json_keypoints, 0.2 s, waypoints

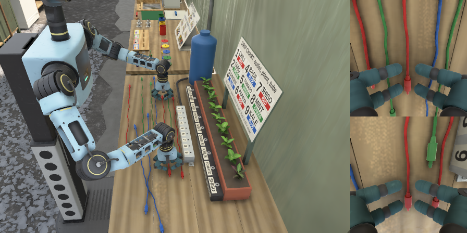R 450 -208 10, 11 2 -99, 99 1 11, 17, tips 19 -16 109, 19 17 109, -19 17 109, -19 -17 109. L 447 316 10, -1 -2 -100, -100 1 1, 17, tips 19 16 109, 19 -17 109, -19 -17 109, -19 17 109. Base. Camera 376 -958 926, 9 77 -63, 100 -9 3
{"right": {"points": [436.6, -210.0, 129.3, 431.4, -207.7, 8.0, 468.1, -207.3, 12.1], "thumb": [18.6, -16.5, 109.1], "index": [18.6, 16.7, 109.2], "middle": [-18.6, 16.7, 109.2], "ring": [-18.6, -16.7, 109.2]}, "left": {"points": [448.9, 318.2, 129.6, 428.9, 316.4, 9.9, 466.0, 316.0, 9.4], "thumb": [18.6, 16.5, 109.0], "index": [18.6, -16.8, 109.1], "middle": [-18.6, -16.8, 109.1], "ring": [-18.6, 16.8, 109.0]}, "base": [0.0, 0.0, 0.000]}

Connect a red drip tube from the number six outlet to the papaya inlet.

{"right": {"points": [435.7, -210.8, 111.4, 433.6, -208.6, -9.8, 468.1, -208.5, -5.4], "thumb": [18.6, -14.0, 109.1], "index": [18.6, 14.3, 109.3], "middle": [-18.6, 14.3, 109.3], "ring": [-18.6, -14.3, 109.3]}, "left": {"points": [448.8, 316.4, 111.8, 431.3, 315.0, -8.1, 466.0, 315.0, -8.2], "thumb": [18.6, 14.0, 109.0], "index": [18.6, -14.3, 109.1], "middle": [-18.6, -14.2, 109.1], "ring": [-18.6, 14.3, 109.1]}, "base": [-0.1, 0.1, 0.000]}
